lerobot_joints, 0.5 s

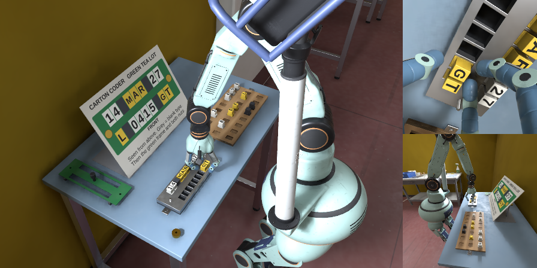R joints -33 18 137 -9 21 30, 254 181 40, -3 0 -100, 98 20 -3, 32, tips 0 -40 146, 14 8 147, -14 8 147. Torso joints 283. Base. Camera -329 809 1049, 48 -52 -71, -74 -68 0
{"j1.pos": -32.8, "j2.pos": 17.9, "j3.pos": 136.8, "j4.pos": -8.9, "j5.pos": 20.7, "j6.pos": 29.8, "grip.pos": 22, "thumb_x.pos": 0.0, "thumb_y.pos": -39.8, "thumb_z.pos": 146.5, "index_x.pos": 13.7, "index_y.pos": 8.1, "index_z.pos": 146.7, "middle_x.pos": -13.5, "middle_y.pos": 7.8, "middle_z.pos": 146.6, "t1.pos": 282.8, "forward.pos": 0.0, "left.pos": 0.0, "turn_left.pos": 0.0}

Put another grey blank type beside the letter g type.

{"j1.pos": -28.3, "j2.pos": 10.6, "j3.pos": 137.8, "j4.pos": -6.1, "j5.pos": 26.6, "j6.pos": 22.3, "grip.pos": 22, "thumb_x.pos": 0.0, "thumb_y.pos": -39.9, "thumb_z.pos": 146.5, "index_x.pos": 14.3, "index_y.pos": 8.1, "index_z.pos": 146.3, "middle_x.pos": -13.5, "middle_y.pos": 7.7, "middle_z.pos": 146.7, "t1.pos": 282.8, "forward.pos": 0.0, "left.pos": 0.0, "turn_left.pos": 0.0}
